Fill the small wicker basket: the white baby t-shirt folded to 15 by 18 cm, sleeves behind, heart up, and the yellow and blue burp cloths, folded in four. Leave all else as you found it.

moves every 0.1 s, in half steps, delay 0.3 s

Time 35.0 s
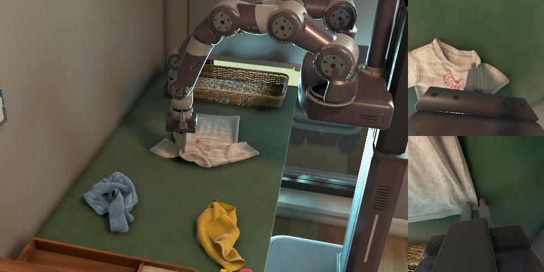C532 R478744670500600500400500509018e532643661 L484735597500600500400500509003e517617584

hold
hold
hold
R500500500500500500495
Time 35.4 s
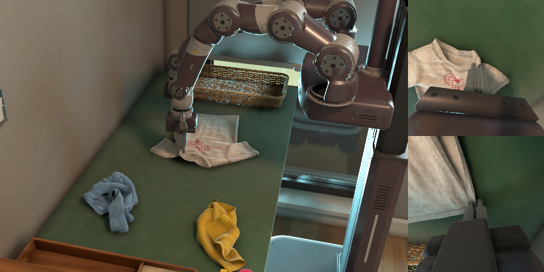C532 R478744670500600500400500509009e532643661 L484734597500600500400500509003e517617584

hold
hold
hold
hold
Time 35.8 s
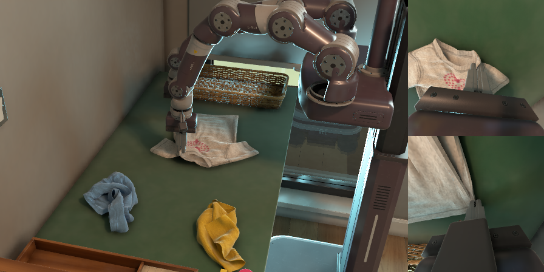C532 R478744670500600500400500509002e532643661 L484734597500600500400500509003e517617584

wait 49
R504492498 L500494500
R506480499 L498490499
R507470497 L498486499
R507462497499502502500 L500484497500502500500
R510458497 L500482497
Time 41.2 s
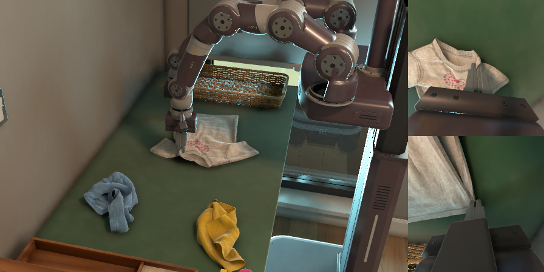C532 R478743670500600500400500509002e532642661 L484734597500600500400500509003e517617584

R510458497500502500500 L498482499
R510460497 L497484498500502500500
R508460496 L497484498
R507460497500502500500 L498484499500502500500
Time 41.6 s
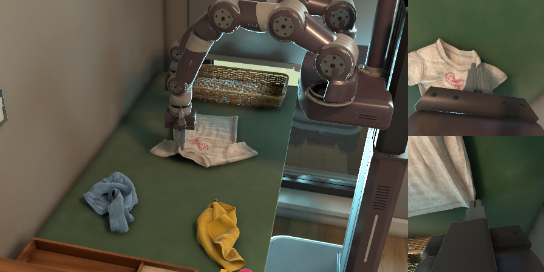C532 R479737669499600500401499510002e532633661 L483731597501600500401501510003e517614584

R508460499 L498482499
R510460497 L498482499
R508460496500502497500 L500484497499502502500
R507468497 L500488497
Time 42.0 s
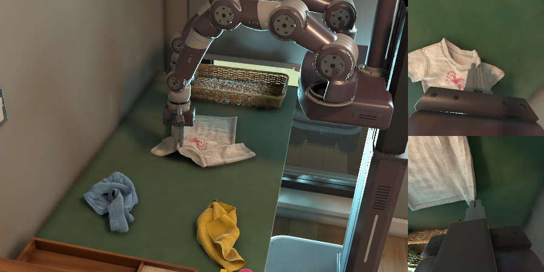C532 R480728669499600500401499512002e532624661 L482728597501600500401501512003e518612583

R506476499500502500500 L498490499500502500500
hold
R501494498500500500500
R503498500
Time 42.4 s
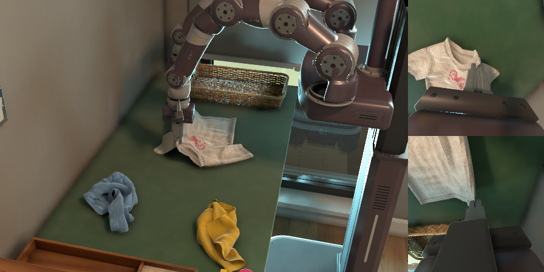C532 R482720668500600500401500513002e534617661 L482725596500600499401500512003e518610583

hold
hold
hold
hold
hold
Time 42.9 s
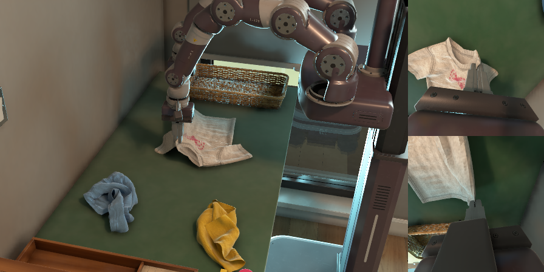C532 R482720668500600500401500513002e534616661 L482724596500600500401500513003e518609583

R501484498500500503500 L501486498500500503500
R502468497502502504500 L498474496
R506454495501502506500 L495464496502502504500
R506446495501502506500 L494458495501504506500
R505442496503502507500 L494456495501504506500
R504442495503504507500 L492454497501502506500
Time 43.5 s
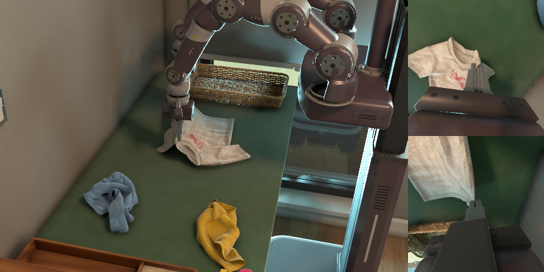C532 R482715668498600501401498514002e535613660 L481721596499600500401499513003e519607582

R504442495500504507500 L490454497501502506500
R504442495500502507500 L488454496501502506500
R502440497501502506500 L487452498501504506500
R501442496503502507500 L488452499
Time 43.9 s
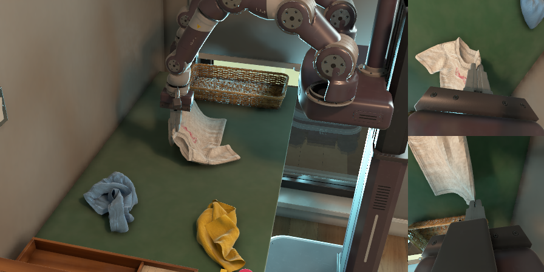C532 R482703667493600502402492516002e539602659 L479712596494600501401494515003e522600581

R501442496503502507500 L487452498501502506500
R501442496501504506500 L487452498503502507500
R501442496501504506500 L487452498501504508500
R501442496501502506500 L484450498501504508500
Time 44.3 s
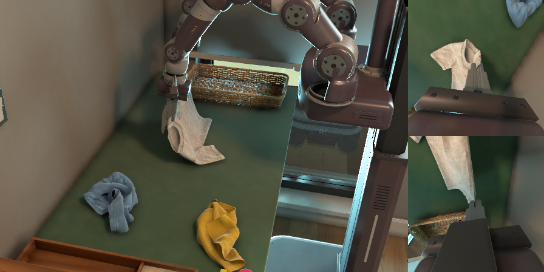C532 R482691666487599503402487517002e544592658 L476702595491600502402491517003e525593579

R500442497501502506500 L482450497501502508500
R498442496500502507500 L481450499501502508500
R498442496500502507500 L480448500501502508500
R498442496501504506500 L478448499501504508500
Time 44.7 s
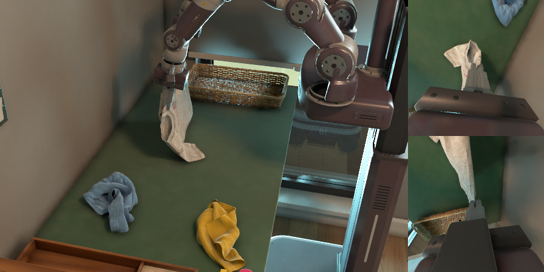C532 R482679665483598504403482519002e549584656 L472692595485599504403485519003e528587577

R498442496501504506500 L478448499501504508500
R498444496503502507500 L478450499501502508500
R500454497501502506500 L481458499500502507500
R498466499 L486468499501502506500
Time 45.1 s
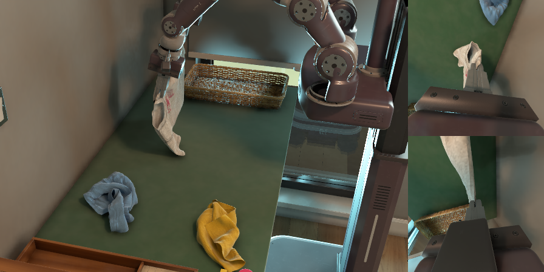C532 R481667665478597505405478521002e555578655 L468681594479598505405479521003e532582575

R500482500 L494484501
R502494501502500501500
R503498500
L503498500
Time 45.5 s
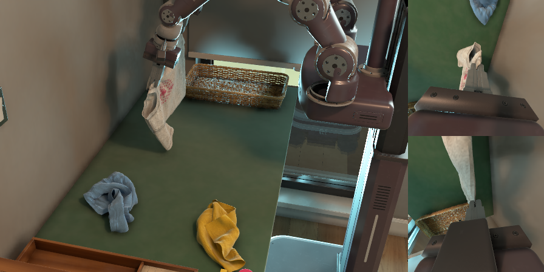C532 R480658664475597506406474522002e558574654 L464673594475597506406474522003e534579574

hold
hold
hold
hold
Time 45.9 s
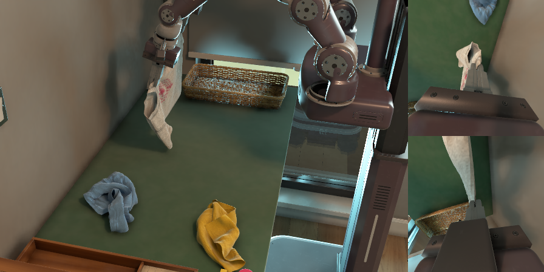C532 R480658664475597506406474522002e559574654 L464673594475597506406474522003e534579574

hold
hold
hold
hold
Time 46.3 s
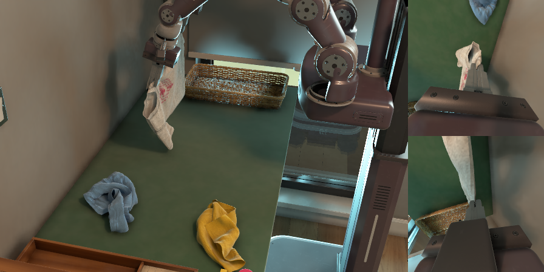C532 R480658664475597506406474522002e559574654 L464673594475597506406474522003e534579574

hold
hold
hold
hold
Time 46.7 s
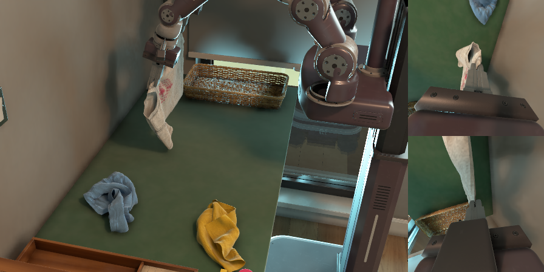C532 R480658664475597506406474522002e559574654 L464673594475597506406474522003e534579574

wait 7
R500498500 L500498500
R486496499500500503500 L486496499500500503500
R470494500501500506500 L470494500501500506500
R456494500501500508500 L454494499502500511500
R444492499502500514500 L442494498502500514500
